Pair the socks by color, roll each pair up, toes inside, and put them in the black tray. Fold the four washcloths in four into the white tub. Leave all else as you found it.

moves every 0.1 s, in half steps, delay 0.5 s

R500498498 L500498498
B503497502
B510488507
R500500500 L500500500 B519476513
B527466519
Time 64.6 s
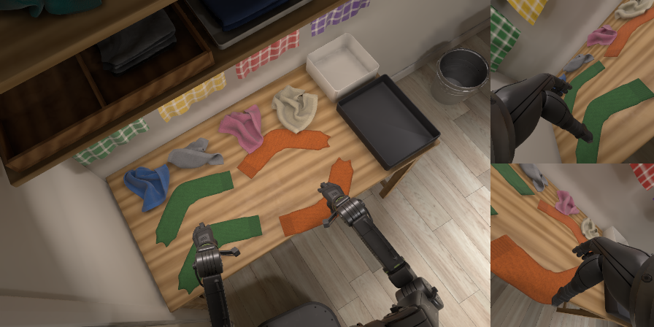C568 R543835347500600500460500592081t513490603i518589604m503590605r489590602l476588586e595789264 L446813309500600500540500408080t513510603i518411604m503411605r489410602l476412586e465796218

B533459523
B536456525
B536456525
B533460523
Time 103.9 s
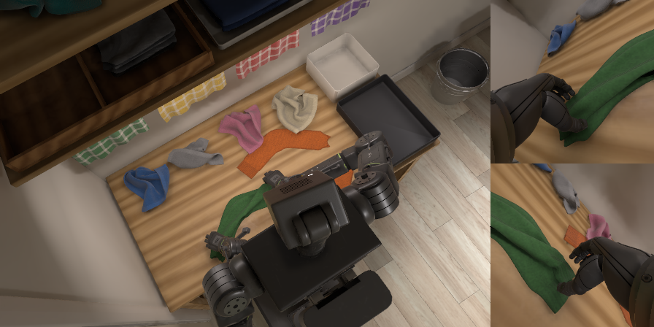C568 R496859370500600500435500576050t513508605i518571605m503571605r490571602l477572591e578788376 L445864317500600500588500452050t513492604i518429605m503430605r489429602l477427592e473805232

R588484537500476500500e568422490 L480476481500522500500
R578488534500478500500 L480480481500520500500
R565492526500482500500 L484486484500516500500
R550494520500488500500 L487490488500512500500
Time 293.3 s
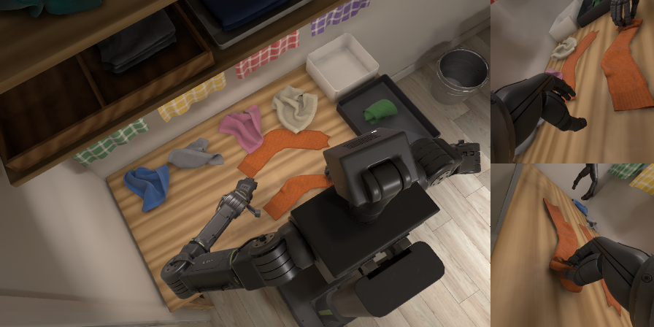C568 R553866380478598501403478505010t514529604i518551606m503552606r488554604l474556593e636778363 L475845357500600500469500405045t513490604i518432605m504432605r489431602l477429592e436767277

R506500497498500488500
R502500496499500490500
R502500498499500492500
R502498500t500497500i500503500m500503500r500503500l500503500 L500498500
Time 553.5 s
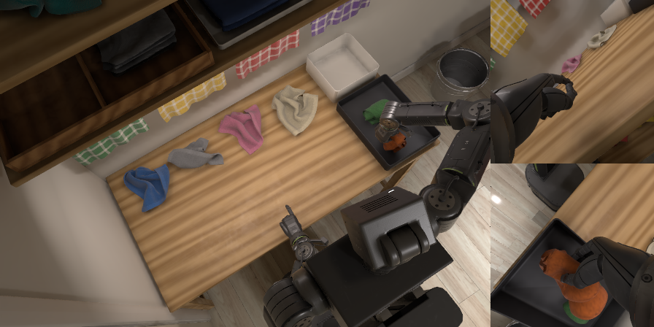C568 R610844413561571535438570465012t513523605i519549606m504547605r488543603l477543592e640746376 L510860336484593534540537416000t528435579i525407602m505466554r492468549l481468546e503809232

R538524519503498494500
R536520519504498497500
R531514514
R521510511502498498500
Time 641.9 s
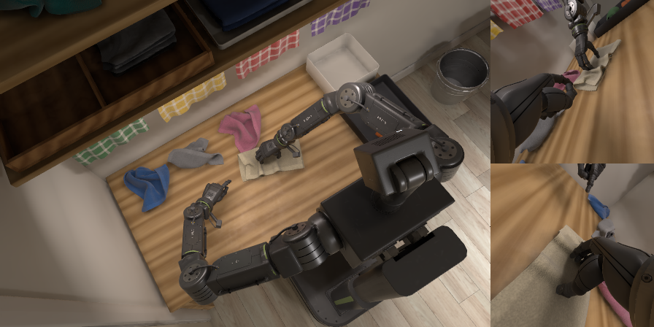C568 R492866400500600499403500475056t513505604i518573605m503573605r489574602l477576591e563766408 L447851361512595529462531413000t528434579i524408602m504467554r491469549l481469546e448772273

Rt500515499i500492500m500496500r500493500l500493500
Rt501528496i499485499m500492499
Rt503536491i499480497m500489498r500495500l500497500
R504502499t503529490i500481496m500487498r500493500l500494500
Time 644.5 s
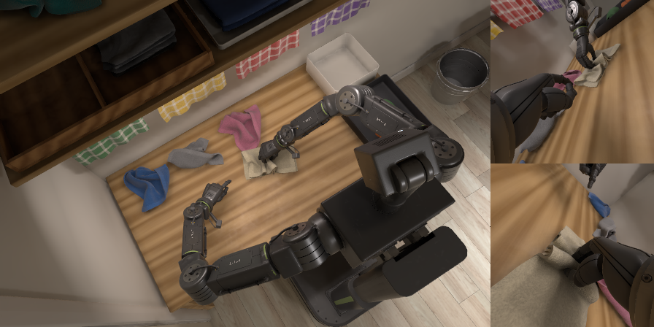C568 R492867401500600500403500476004t514535601i517552605m504553605r490548602l477548592e563768407 L447851361512595529462531413000t528434579i524408602m504467554r491469549l481469546e448772273

R509458493
R509458495i503480492m500489495r501498500l500499500
R509458495t502526486m500489495l500499500
R509458495i501479491l500499500
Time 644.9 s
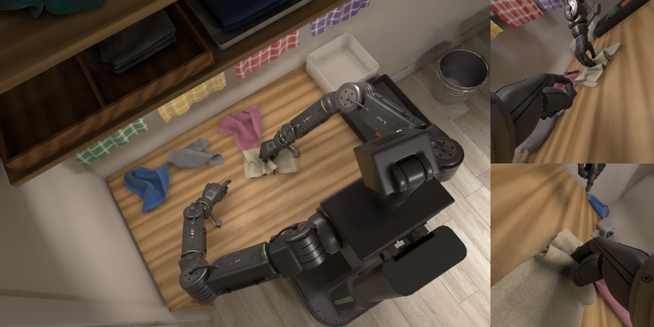C568 R492864401500600500403500476004t514535602i515552605m503551605r489546603l477547592e563765408 L447851361512595529462531413000t528434579i524408602m504467554r491469549l481469546e448772273

R511458495r500498499l500499500
R508466497m501489495
R506478497
Ri496479491l500499500
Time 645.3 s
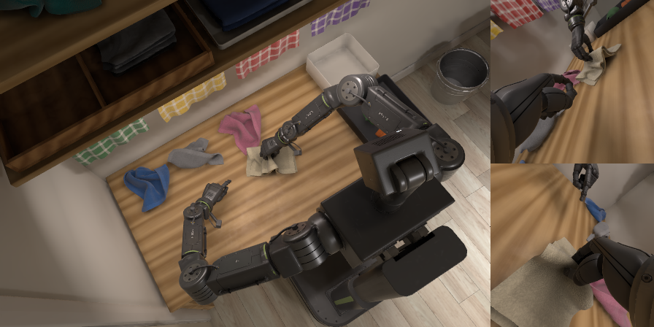C568 R493857400500600500403500476003t515535602i516551606m503550606r489545603l477546592e563757410 L447851361512595529462531413000t528434579i524408602m504467554r491469549l481469546e448772273

Rr500499500
Rt499527485
Rm500489495
Rr500499500
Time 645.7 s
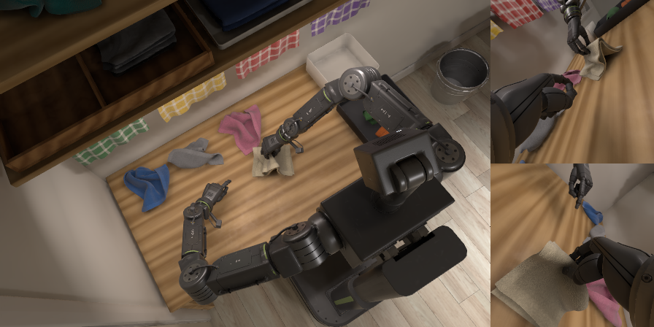C568 R494851399500600500403500476003t518535603i520551606m503550605r490543602l476545592e564750412 L447851361512595529462531413000t528434579i524408602m504467554r491469549l481469546e448772273

Rm501489495
hold
Ri496478491
hold
Rr500499500l501499500
Rt500528484i499478490
Rm501490495
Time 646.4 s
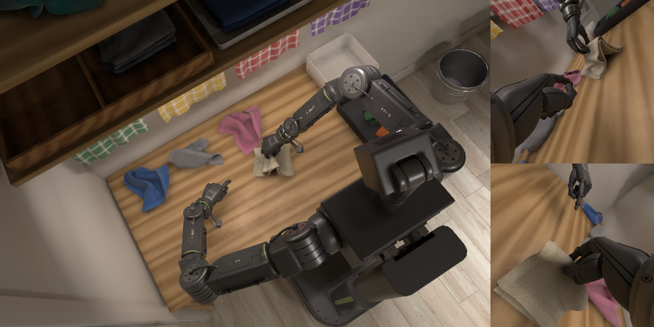C568 R494850399500600500403500476002t518535603i520551606m502548605r489543602l476544592e564749412 L447851361512595529462531413000t528434579i524408602m504467554r491469549l481469546e448772273

hold
R506490501500502502500
R510476499500506502500
R518456502500512502500
R526442503500516502500
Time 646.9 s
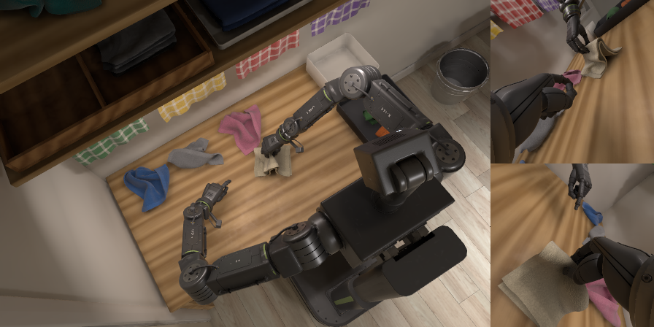C568 R494850399500600500403500476002t517535603i516551606m503548605r489542602l477543592e564749412 L447851361512595529462531413000t528434579i524408602m504467554r491469549l481469546e448772273

R531434508500518504500
R535434510500520504500e525434507
R536440515500522504500e528438505
R538448517500524504500
R540454521500526504500
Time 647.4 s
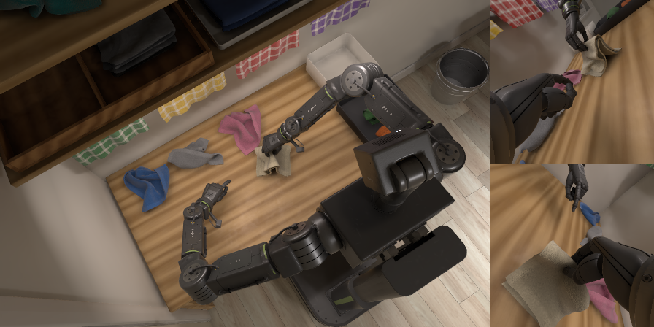C568 R495847399499600500402499479002t517535603i516551606m503548605r489542602l477543592e565746413 L447851361512595529462531413000t528434579i524408602m504467554r491469549l481469546e448772273

R543458524500528504500
R545460528500530504500e547468512
R549462530500532502500e555474515
R552464535502532502500e559478515
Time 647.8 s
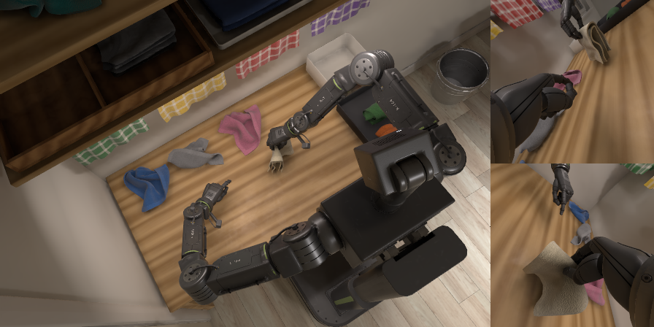C568 R500837401497600500401497489002t516535603i516551606m504548606r489542602l477543592e570734414 L447851361512595529462531413000t528434579i524408602m504467554r491469549l481469546e448772273

R554466537502532502500
R557470541501532504500
R559472544501530504500e573494515
R559476546501530504500e573498513
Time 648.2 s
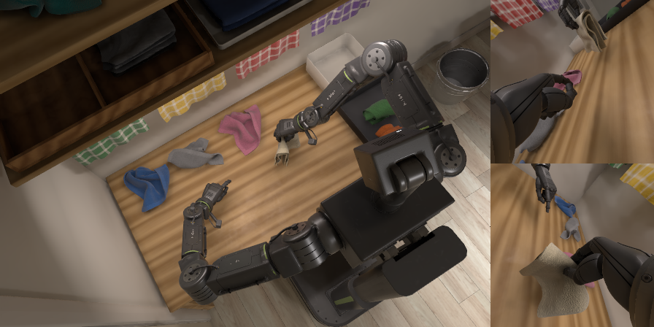C568 R507828405494600500400494507002t516535603i516551606m504549606r489542602l477543592e577727416 L447851361512595529462531413000t528434579i524408602m504467554r491469549l481469546e448772273

R557482545502528502500e569502511
R549488540500524502500e563510510
R540492533500518502500e555516509
R528496522500512502500e539516507
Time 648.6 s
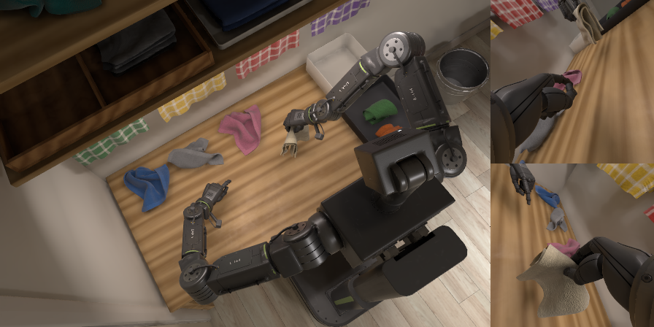C568 R515823411493600502403493524003t515535603i516551606m504549606r489542603l477543592e588723419 L447851361512595529462531413000t528434579i524408602m504467554r491469549l481469546e448772273

Re520508502
hold
hold
R502498498
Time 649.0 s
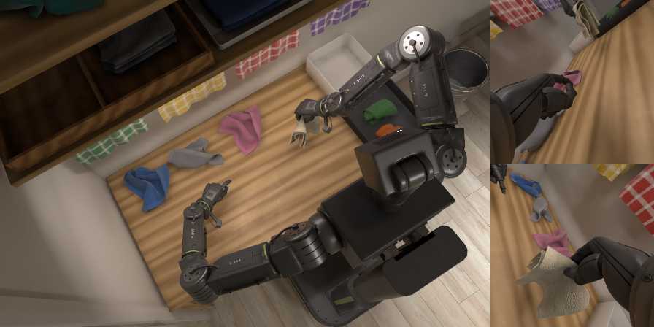C568 R525819420491599504410490542003t514535603i516551606m504550606r489542603l477543592e601723422 L447851361512595529462531413000t528434579i524408602m504467554r491469549l481469546e448772273

hold
hold
hold
hold
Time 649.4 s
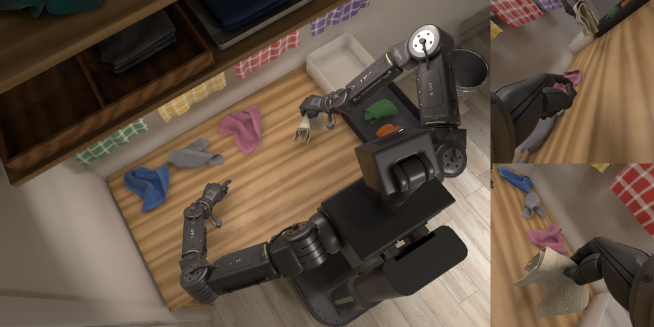C568 R529819423490599505412489547003t514535603i516551606m504550606r489542603l477543592e606725422 L447851361512595529462531413000t528434579i524408602m504467554r491469549l481469546e448772273

hold
hold
hold
hold
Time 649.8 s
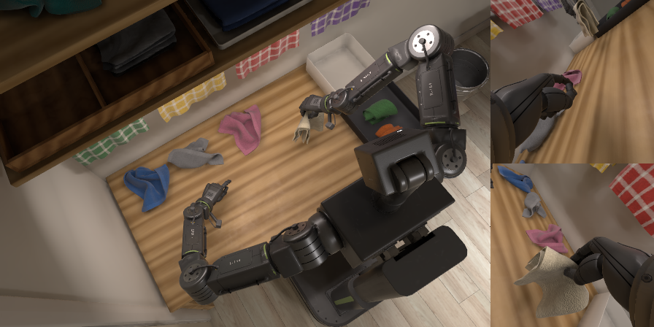C568 R529819423490599505412489547003t514535603i516551606m504550606r489542603l477543592e606725422 L447851361512595529462531413000t528434579i524408602m504467554r491469549l481469546e448772273

R511496511502504502500e522514505
R521494527503508504500e542524505
R533490544507514507500e566536506
R541488558509516509500m500487494e580544502
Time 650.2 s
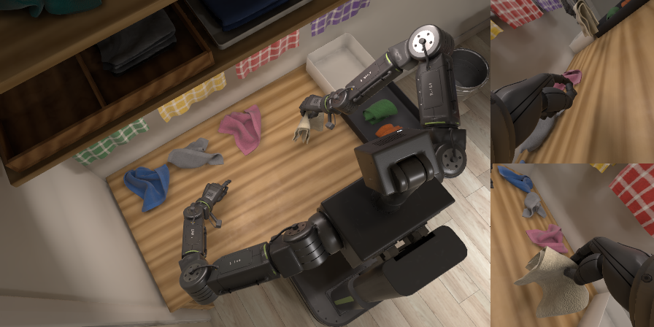C568 R528819423490599505412489547003t514535603i516551606m504550606r489542603l477543592e606725422 L447851361512595529462531413000t528434579i524408602m504467554r491469549l481469546e448772273

R544486564509518509500e589550497
R546488568509518511500e584554492
R546488568509518511500i500477490e580554488
R544488568509518511500e568552486
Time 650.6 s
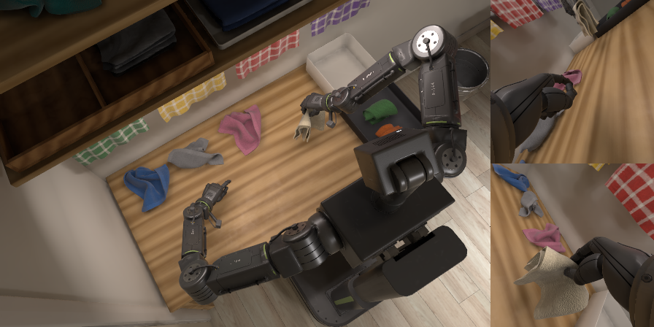C568 R530818426489599506414488549003t514535603i516551606m504550606r489542603l477543592e609727423 L447851361512595529462531413000t528434579i524408602m504467554r491469549l481469546e448772273

R544490570509520509500e563556484
R542492570509520509500r500498499l500499500e552550484
R542494570511520511500t503529484
R542494570511518511500
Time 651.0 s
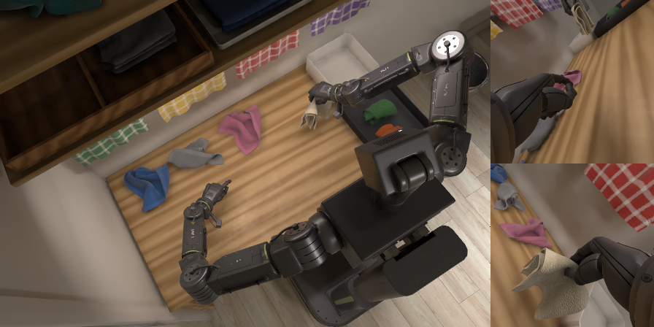C568 R537816438484598512420480557003t513535603i516551606m502550606r489543603l477543592e624735423 L447851361512595529462531413000t528434579i524408602m504467554r491469549l481469546e448772273

R542496570511518511500
R540496569509518511500r501498499
R540498569509516509500
R538498571511514509500
